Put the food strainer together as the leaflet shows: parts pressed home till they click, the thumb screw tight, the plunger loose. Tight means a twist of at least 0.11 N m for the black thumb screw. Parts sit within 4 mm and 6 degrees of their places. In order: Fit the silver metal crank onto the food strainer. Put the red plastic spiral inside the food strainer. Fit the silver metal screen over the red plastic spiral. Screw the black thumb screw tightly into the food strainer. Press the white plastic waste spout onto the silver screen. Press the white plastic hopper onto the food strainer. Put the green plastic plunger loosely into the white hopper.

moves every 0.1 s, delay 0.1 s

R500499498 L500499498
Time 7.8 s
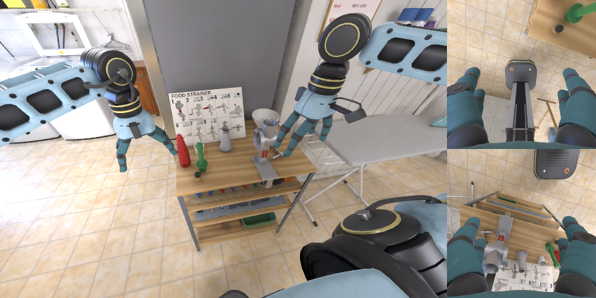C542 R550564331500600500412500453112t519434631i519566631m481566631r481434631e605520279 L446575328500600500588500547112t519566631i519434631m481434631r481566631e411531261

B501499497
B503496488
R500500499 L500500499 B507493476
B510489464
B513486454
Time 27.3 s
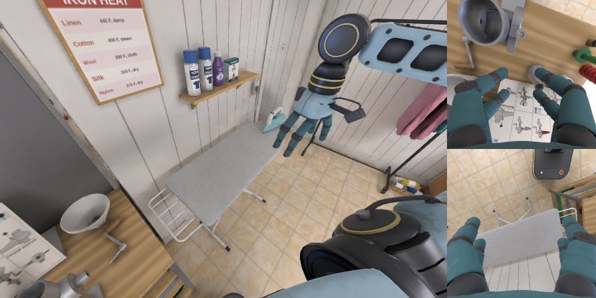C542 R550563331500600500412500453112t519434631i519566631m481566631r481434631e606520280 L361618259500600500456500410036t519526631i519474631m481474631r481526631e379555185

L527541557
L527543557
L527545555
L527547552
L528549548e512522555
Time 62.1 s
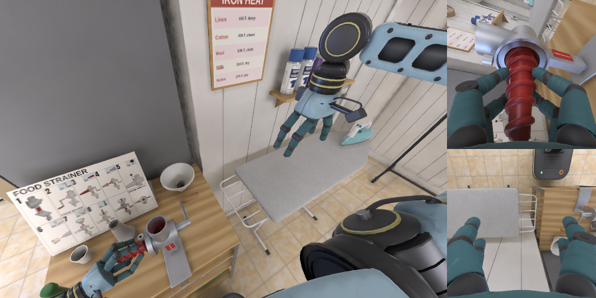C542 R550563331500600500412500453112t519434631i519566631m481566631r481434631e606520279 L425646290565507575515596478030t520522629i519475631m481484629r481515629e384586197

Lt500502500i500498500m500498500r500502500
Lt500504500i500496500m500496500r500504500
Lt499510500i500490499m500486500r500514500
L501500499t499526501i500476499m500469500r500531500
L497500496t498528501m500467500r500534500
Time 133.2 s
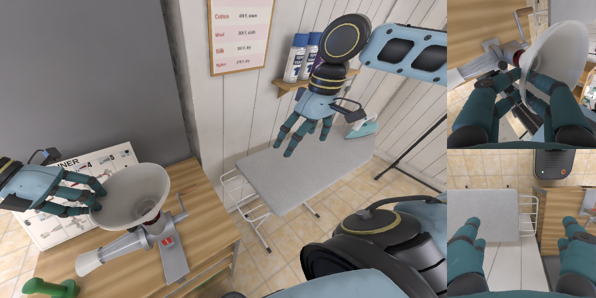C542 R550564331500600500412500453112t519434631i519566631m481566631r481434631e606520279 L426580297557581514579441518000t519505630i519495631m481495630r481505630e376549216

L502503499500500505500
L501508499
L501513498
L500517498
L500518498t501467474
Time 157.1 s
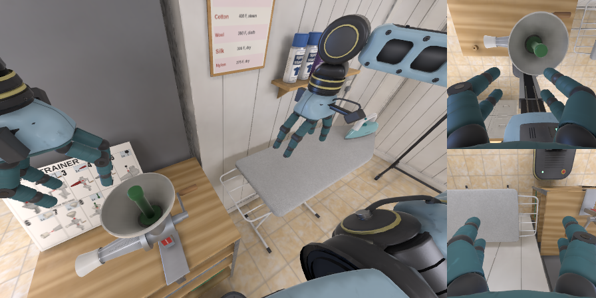C542 R550564331500600500412500453112t519434631i519566631m481566631r481434631e605521279 L439552289501600500588499548060t519538631i519462631m481462631r481538631e393514229

done
